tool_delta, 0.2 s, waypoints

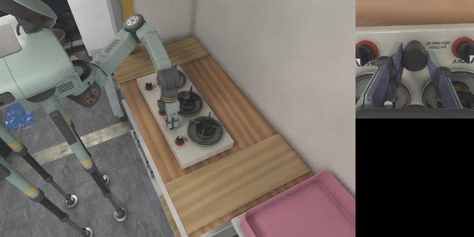R -39 848 651, -1 100 0, -39 0 92, 36. Base. Camera 1763, -1 79 61, 100 1 0

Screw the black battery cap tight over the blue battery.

R501500500500500502514
